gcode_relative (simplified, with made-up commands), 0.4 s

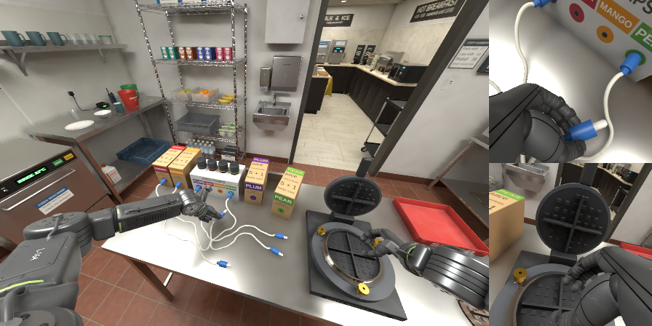R 450 -262 203, 13 37 -92, 94 -34 0, 32, tips 13 17 104, 19 62 106, 5 62 105, -8 34 55, -17 33 50. L 525 236 64, 18 -74 -65, -39 -66 64, 14, tips 12 -27 104, 19 -54 105, 5 -52 104, -9 -36 47, -18 -35 43. Base. Camera 137 21 683, 77 20 -60, 25 -97 0

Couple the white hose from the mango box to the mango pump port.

T2 G91 G1 X26.5 Y40.7 Z0.3 A-4.7 B7.4 C13.2 S0.0
T2 M100 (thumb) 1.0 -5.0 -2.0
T2 M100 (index) 0.5 2.1 -1.1
T2 M100 (middle) 0.0 2.1 -0.2
